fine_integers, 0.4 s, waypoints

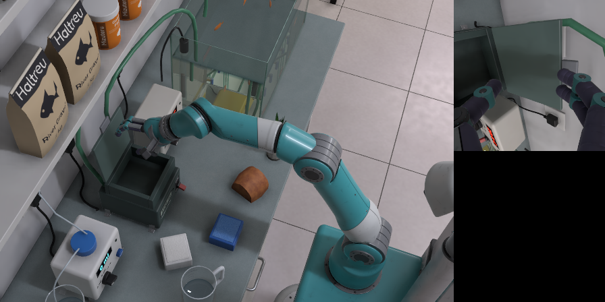R 654 16 294, 74 7 -67, 67 -8 74, 56, tips 0 -36 122, 10 34 123, -10 34 123. Camera 188 786 1526, 16 -55 -82, -94 -35 4
65441,1604,29420,18027,17088,8727,5559,0,-3572,12243,967,3423,12331,-967,3430,12322

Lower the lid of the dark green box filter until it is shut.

71612,-51,30201,16328,17576,8561,5569,0,-3588,12263,967,3457,12333,-967,3425,12322
